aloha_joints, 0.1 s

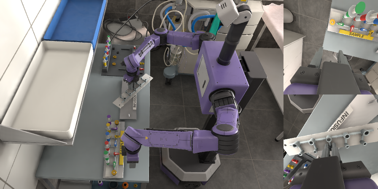R joints 79 27 101 91 -60 -119 -38, 518 -72 82, 0 0 -100, 63 78 0, 11. L joints 153 55 15 93 -33 -88 40, 500 440 163, 0 0 -100, 5 -100 0, 50. Torso joints 769. Camera 496 864 1159, -3 -63 -78, -100 0 4
[2.672, 0.955, 0.265, 1.615, -0.571, -1.541, 0.697, 0.53, 1.386, 0.475, 1.762, 1.590, -1.041, -2.069, -0.672, 0.12, 0.769]

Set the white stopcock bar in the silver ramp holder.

[2.675, 0.955, 0.265, 1.615, -0.569, -1.544, 0.698, 0.53, 1.344, 0.426, 1.817, 1.575, -1.051, -2.130, -0.952, 0.00, 0.768]
